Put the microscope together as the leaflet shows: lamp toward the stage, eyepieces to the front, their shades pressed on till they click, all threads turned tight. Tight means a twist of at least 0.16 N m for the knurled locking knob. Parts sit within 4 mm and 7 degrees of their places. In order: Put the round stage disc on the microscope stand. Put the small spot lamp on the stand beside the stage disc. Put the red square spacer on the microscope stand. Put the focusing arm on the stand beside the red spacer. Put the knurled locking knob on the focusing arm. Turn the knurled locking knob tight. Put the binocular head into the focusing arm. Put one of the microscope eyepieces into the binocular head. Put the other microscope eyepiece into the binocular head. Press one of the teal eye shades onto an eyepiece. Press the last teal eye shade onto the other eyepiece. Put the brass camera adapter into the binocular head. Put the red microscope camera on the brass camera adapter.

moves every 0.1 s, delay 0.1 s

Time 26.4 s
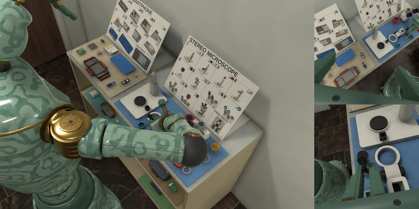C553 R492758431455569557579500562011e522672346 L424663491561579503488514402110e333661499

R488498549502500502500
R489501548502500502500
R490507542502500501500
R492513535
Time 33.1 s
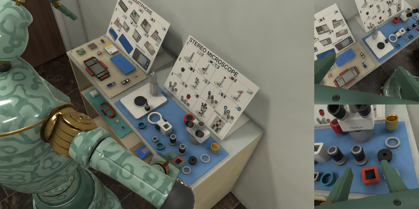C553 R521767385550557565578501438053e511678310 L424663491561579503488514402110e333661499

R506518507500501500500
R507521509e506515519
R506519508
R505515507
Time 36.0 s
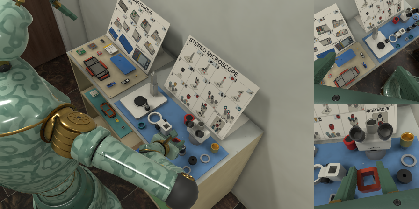C553 R520754405553558562575501434036e515679318 L424663491561579503488514402110e333661499

R487474542500503499500e511508536
R487476543501504500500
R487477544501504500500
R487479544500504500500
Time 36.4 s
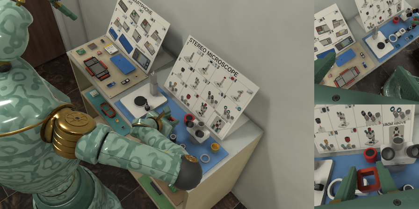C553 R515743424556557560572501431036e519683334 L424663491561579503488514402110e333661499

R487480544500504500500
R487481545500505500500
R487482545500505500500e496505552
R486483546500504500500
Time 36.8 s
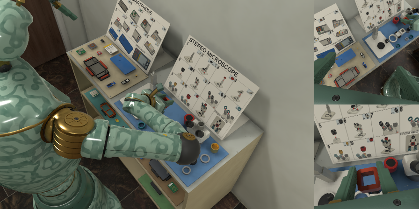C553 R510735443560558556567501426036e519687356 L424663491561579503488514402110e333661499

R486484546500503500500
R486486546500503500500
R486488546501503500500
R485491547501503500500
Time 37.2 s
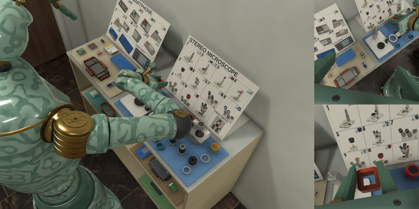C553 R504730463563558552564501423036e513688377 L424663491561579503488514402110e333661499

R485494547
R487503541
R490513532
R494518518e487504515
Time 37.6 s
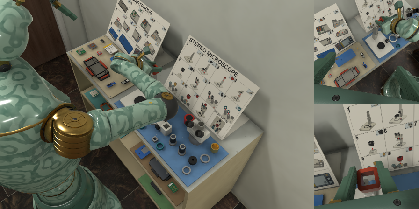C553 R499731481564558551562501422036e503690393 L424663491561579503488514402110e333661499

R498518505
R500511499
R500504498500500500500
hold
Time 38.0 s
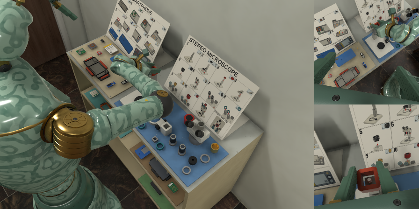C553 R498736483563558552562502422036e501691394 L424663491561579503488514402110e333661499

hold
R500500500
R501502500
R501503501
R500504501
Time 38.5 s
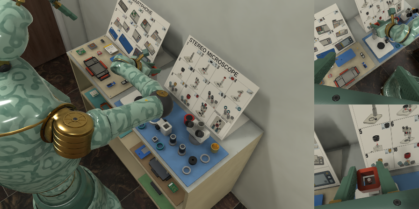C553 R498737483564558551562501422036e501691394 L424663491561579503488514402110e333661499

R499505500
R499505499
R500505499
R500505499
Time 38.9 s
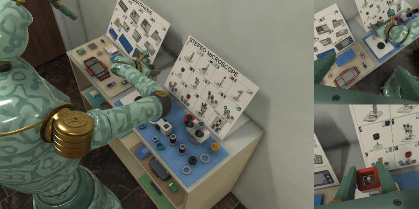C553 R498739483564558551562501422036e500692395 L424663491561579503488514402110e333661499

R500505500
R500502500
hold
hold
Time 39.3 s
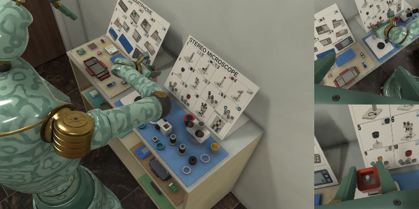C553 R498740483564558551562501422036e500693395 L424663491561579503488514402110e333661499

R500509500
R500518500
R500522500
R500523499
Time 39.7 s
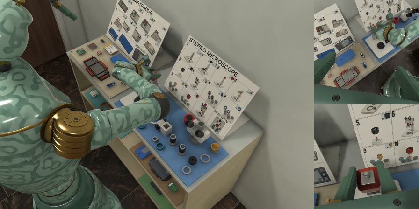C553 R499747483564558551562501422036e499695395 L424663491561579503488514402110e333661499

R500522499
R500518500
R500510500
hold
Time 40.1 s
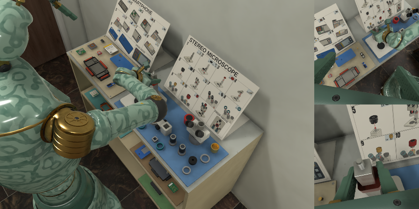C553 R499754483564558551562501422036e496699395 L424663491561579503488514402110e333661499

hold
R500500499500500500510
hold
hold
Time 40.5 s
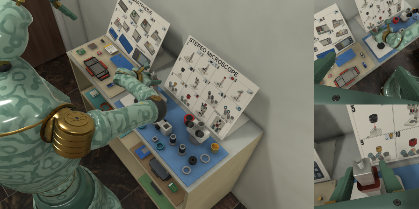C553 R499754483564558551562502422046e496699395 L424663491561579503488514402110e333661499

R499499500
R499498500
R496489497
R493477494
R493463494e510486498
R496453496e511481499
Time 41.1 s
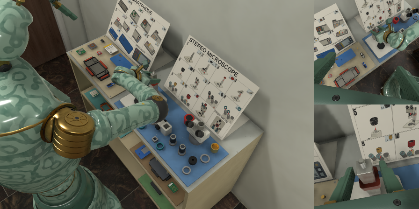C553 R496748481563558552562502422046e499696394 L424663491561579503488514402110e333661499

R500447498e512478499
R504446498
R508445497
R511445494500501499503
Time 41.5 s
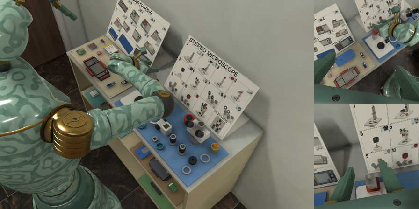C553 R497725480563558552563502422046e504686393 L424663491561579503488513402110e333661499

R513447488
R514452480
R515465467e521481474
R514482456500500500503
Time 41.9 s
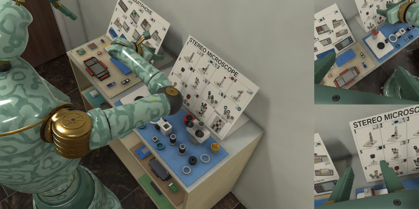C553 R502704474564557552562501422049e512678385 L424663491561579503488513402110e333661499

R510503451
R506519452499501500500
R503531455
R501537458
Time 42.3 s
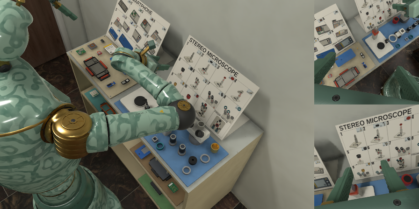C553 R505707454564557552563501422052e518680369 L424663491561579503488514402110e333661499

R500541461
R499543464500501500504
R499545467
R498547469
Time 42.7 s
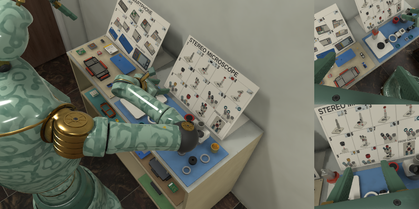C553 R505725438564557551562501421056e518688355 L424663491561579503488514402110e333661499

R498548472
R499548475
R501548480e495511489
R502547485e495510496
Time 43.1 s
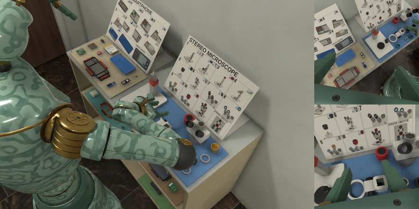C553 R505746426565557551561501421056e516695347 L424663491561579503488514402110e333661499

R503538492
R504528498
R503515500
hold
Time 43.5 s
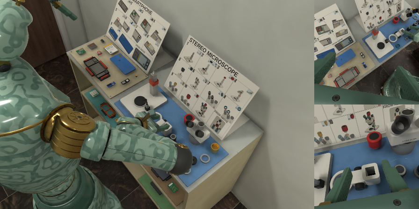C553 R507761424565557551561501421056e514698348 L424663491561579503488514402110e333661499

hold
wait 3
R500499500
hold
R500499501
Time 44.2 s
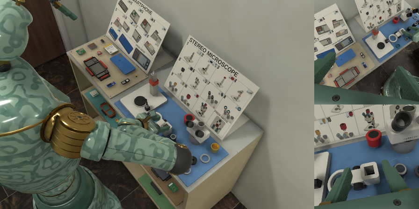C553 R507761424565557551561501421056e514698348 L424663491561579503488514402110e333661499

hold
hold
hold
R503509502
R507517505
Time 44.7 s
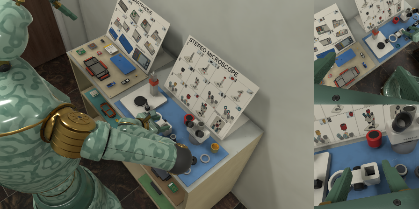C553 R507761425565557551561501421056e514699348 L424663491561579503488514402110e333661499

R508520506
R508519506
R506515504
R504511503
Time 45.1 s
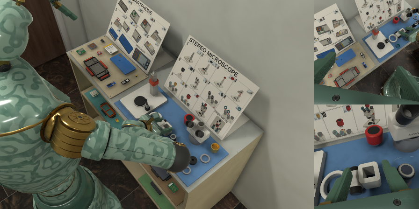C553 R511770427565557551561501421056e513701351 L424663491561579503488514402110e333661499

R502506501
hold
hold
R500499500500500501460
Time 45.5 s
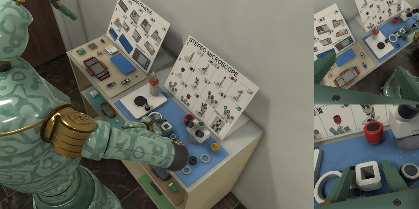C553 R511772428565557551561501421056e512701352 L424663491561579503488514402110e333661499

R500500500500500500460
R500500500500500500460
R499500500500500500490
R499499500500500500490
R499494500500500500490
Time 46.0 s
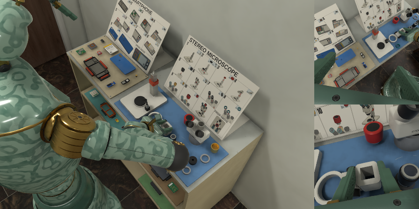C553 R511772428564557551561501421040e512701352 L424663491561579503488514402110e333661499

R499487500
R500481500
R500480500
R500486500
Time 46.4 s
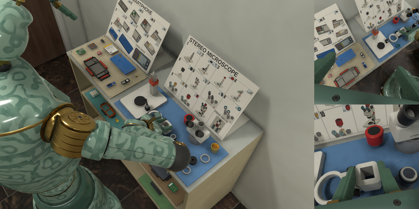C553 R511767428564558550561501421040e514699350 L424663491561579503488514402110e333661499

hold
hold
hold
R497488501500498500500e504492500
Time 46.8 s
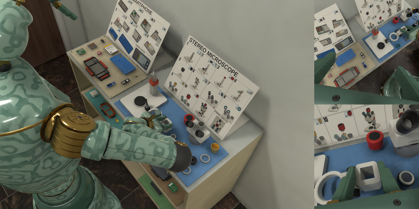C553 R511765428564557551561501421040e514698350 L424663491561579503488514402110e333661499

R494476504500495500500
R489467512501487500500
R484464520501478500500
R484466525501473500500
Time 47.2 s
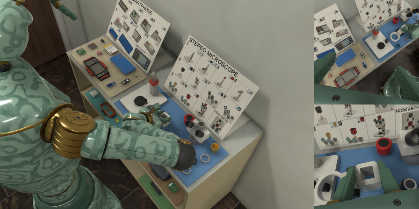C553 R507753433554557562575501434040e518690348 L424663491561579503488514402110e333661499

R485469527501471500500
R485473528501471500500
R486475528501471500500
R488477528500471500500
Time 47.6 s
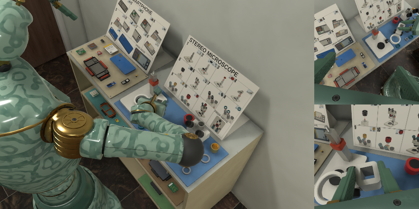C553 R501741445523557579596501471040e521678346 L424663491561579503488514402110e333661499

R488477528500470500500
R489478529501470500500
R490479529501471500500
R491480530501471500500
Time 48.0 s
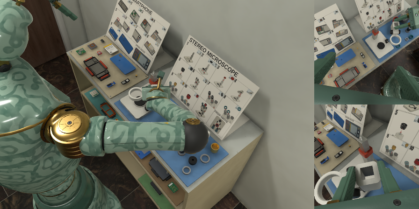C553 R496733457487557582599501515040e522665353 L424663491561579503488514402110e333661499

R492479532501471500500
R494480536500472500500
R495482539500474500500
R498490539500481500500e484505546
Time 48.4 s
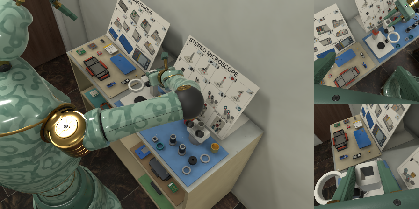C553 R493725472455556569584501554040e517653374 L424663491561579503488514402110e333661499

R500501535500490500500e486517536
R501511521e492520521
R500515507501500500500
R500510499
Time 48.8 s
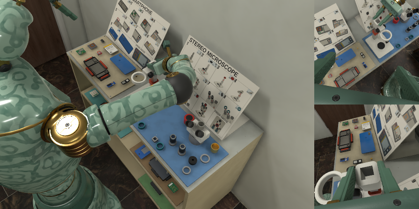C553 R493729482449556565579500562040e513661385 L424663491561579503488514402110e333661499

hold
hold
R499499499
hold
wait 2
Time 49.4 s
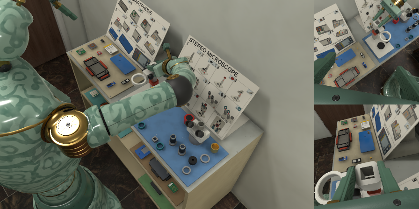C553 R493730482449556565579500562040e514662385 L424663491561579503488514402110e333661499

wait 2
R499500499
R499502499499500501500
R499503500
R499503500
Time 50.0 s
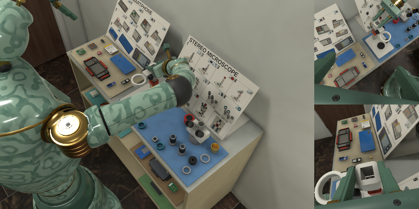C553 R493731482449556565579501562040e513662385 L424663491561579503488514402110e333661499

R499503499
R500503499
R500503499
R499504499
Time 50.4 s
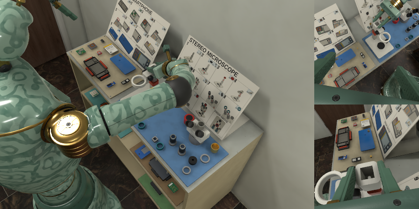C553 R493733482449556565579501562040e513664386 L424663491561579503488514402110e333661499

R500502499
R500500499
hold
hold
hold
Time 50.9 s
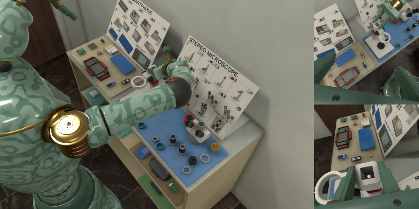C553 R493734482449556565579501562040e513665386 L424663491561579503488514402110e333661499

R500508499
R500517499
R499520499
R499516499
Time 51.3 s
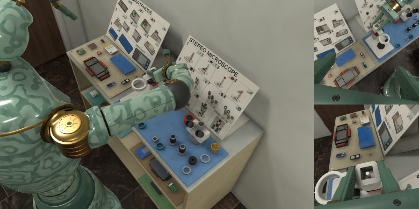C553 R493740482449556565579501562040e512670386 L424663491561579503488514402110e333661499

R499509499
hold
hold
R499500499500500500510
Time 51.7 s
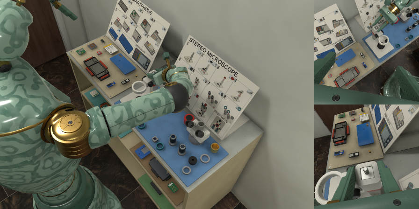C553 R493743482449556565579501562040e512672387 L424663491561579503488514402110e333661499

R499500499500500500509
hold
hold
R502494497
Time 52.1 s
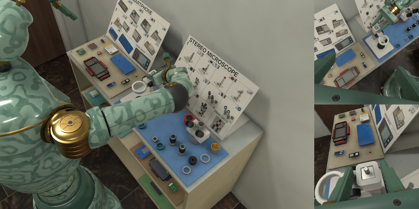C553 R493743482449556565579501562049e512672387 L424663491561579503488514402110e333661499

R505485493
R508482482499503499500
R511486467497507498500
R513494456496514498500
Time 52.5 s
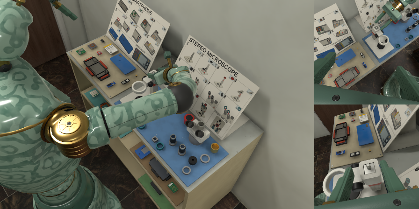C553 R496737474453558566582501557049e517664378 L424663491561579503488513402110e333661499

R515501452496521498500
R517505452496525498500
R518507454497527499500
R519509456498528500500
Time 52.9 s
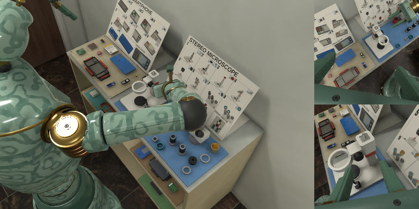C553 R503738454480563575597501525049e522659357 L424663491561579503488513402110e333661499

R520510458498528500500e503513453
R520510460495528500500e500516459
R519511460491527500500e498513468
R518512462488526501500e497511478
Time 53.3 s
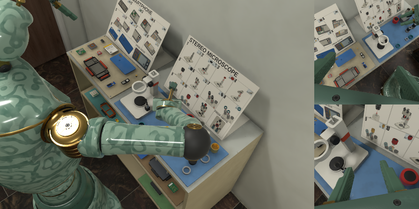C553 R511743436510568572599502484049e522664339 L424663491561579503488514402110e333661499

R517513464485524503500e498508484
R516512466483522506503e498507490
R514512467482521508500e499503496
R513511468481520510500e500497503
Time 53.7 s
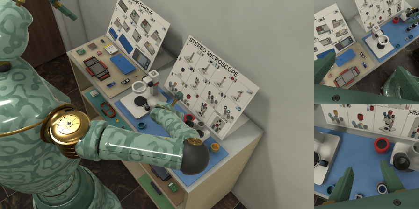C553 R518748421524584548588502452052e521667334 L424663491561579503488514402110e333661499

R513511469481520511500e501496503
R514511469482520513500e501498502
R515512468484520514500e500500500
R517513466486520515500e500498500
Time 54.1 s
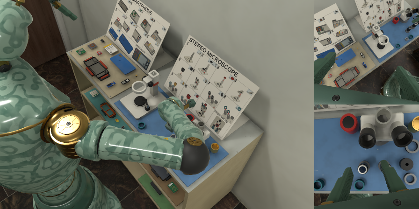C553 R523754407516597518570502428052e521666334 L424663491561579503488514402110e333661499

R519515463487521515500e499501496
R522517464490519512500e499504495
R524520467494513508500
R521522475497507504500
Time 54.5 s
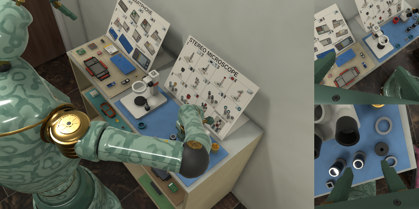C553 R532761392500600502549502413052e520668331 L424663491561579503488514402110e333662499

R515521484499503501500
R508516493
R503507498
R501501500
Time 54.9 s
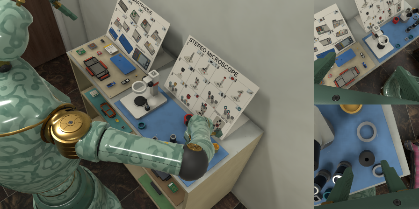C553 R536768388499600501546502411052e520670332 L424663491561579503488514402110e333661499

hold
hold
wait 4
R500509500
R499519500
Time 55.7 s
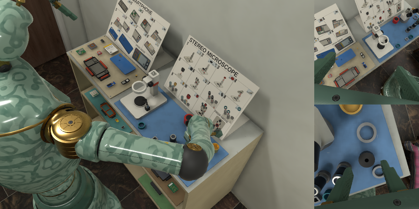C553 R537770388499600501546501411052e521671333 L424663491561579503488514402110e333661499

R499523500
R500520500
R500516500
R500512499
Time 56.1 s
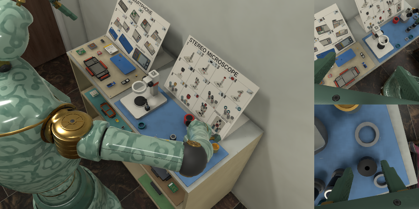C553 R537778389499600501546502411052e521675337 L424663491561579503488514402110e333661499

R499507499
R500502500
hold
hold
